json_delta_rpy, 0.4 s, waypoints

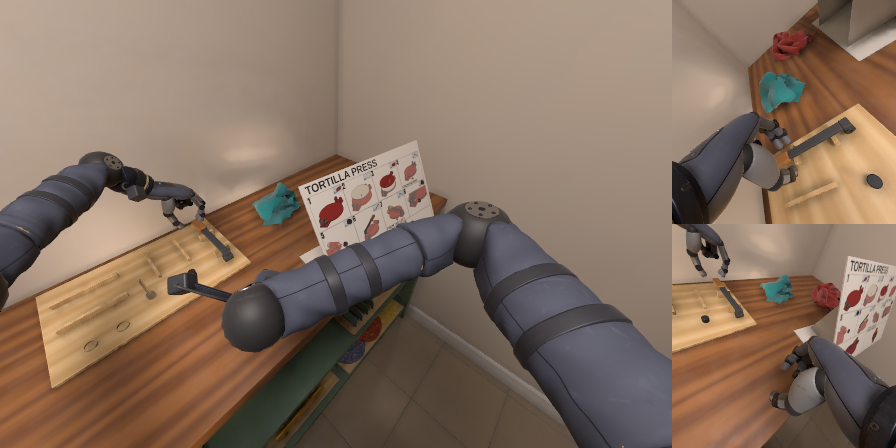R 404 151 116, 6 34 -94, 98 -18 0, 22, tips 15 21 124, 15 72 126, 6 43 74, -10 40 66, -21 39 60. L 681 411 112, 0 0 -100, -76 65 0, 35, tips 15 -22 124, 24 -72 126, 6 -72 126, -10 -40 66, -21 -39 59. Base. Head 0 40. Camera 135 0 560, 76 0 -65, 0 -100 0

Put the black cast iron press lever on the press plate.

{"right": {"position": {"x": -0.9, "y": 1.3, "z": 0.2}, "rotation": {"roll": -0.1, "pitch": 0.0, "yaw": 0.0}, "grip": 0.22, "thumb": {"thumb_x": 0.3, "thumb_y": -0.6, "thumb_z": 0.0}, "index": {"index_x": -0.1, "index_y": -0.4, "index_z": 0.0}, "middle": {"middle_x": 0.0, "middle_y": 0.1, "middle_z": -0.5}, "ring": {"ring_x": -0.1, "ring_y": 0.1, "ring_z": -0.8}, "little": {"little_x": 0.2, "little_y": -0.1, "little_z": 0.0}}, "left": {"position": {"x": -0.9, "y": 1.6, "z": 0.2}, "rotation": {"roll": -0.1, "pitch": -0.1, "yaw": 0.0}, "thumb": {"thumb_x": -0.1, "thumb_y": -0.7, "thumb_z": 0.0}, "index": {"index_x": 0.8, "index_y": 0.1, "index_z": 0.0}, "middle": {"middle_x": 0.0, "middle_y": -0.3, "middle_z": 0.0}, "ring": {"ring_x": -0.1, "ring_y": 0.1, "ring_z": 0.0}, "little": {"little_x": -0.5, "little_y": -0.1, "little_z": -0.5}}, "base": {"forward": 0.0, "left": 0.0, "turn_left": -3.6}, "head": {"pan": -0.1, "tilt": 0.1}}
